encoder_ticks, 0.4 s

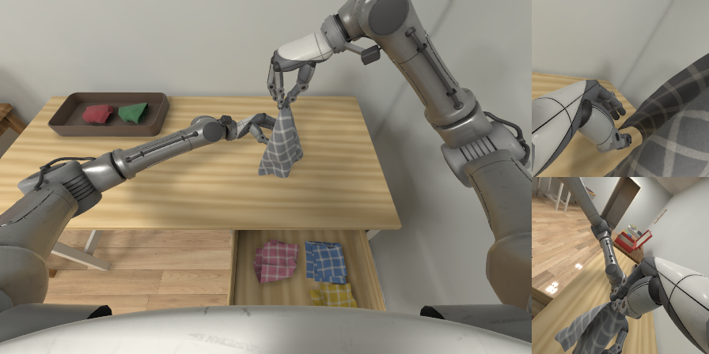R joints 54 38 -27 117 92 -82 -14, 560 -38 1189, 0 18 -98, 0 98 18, 0, tips 17 42 135, 26 54 136, 7 53 136, -11 52 131. L joints 45 38 -57 96 93 -22 35, 627 -46 993, -34 -84 -43, -92 39 -4, 36, tips 14 -25 134, 24 -77 135, 7 -77 135, -11 -78 132. Torso joints 834. Base. Head 0 56. Camera 128 0 1520, 56 0 -83, 0 -100 0
2664,2485,1745,3377,3096,1113,1884,0,17,42,135,26,54,136,7,53,136,-11,52,131,2557,2476,1398,3144,3103,1793,2442,36,14,-25,134,24,-77,135,7,-77,135,-11,-78,132,834,0,0,2048,2049,2684

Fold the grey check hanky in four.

2664,2485,1745,3377,3096,1113,1884,0,19,58,129,23,43,131,6,47,133,-11,52,131,2558,2473,1393,3146,3088,1798,2456,36,14,-25,134,24,-77,135,7,-77,136,-11,-78,132,834,0,0,2048,2049,2684
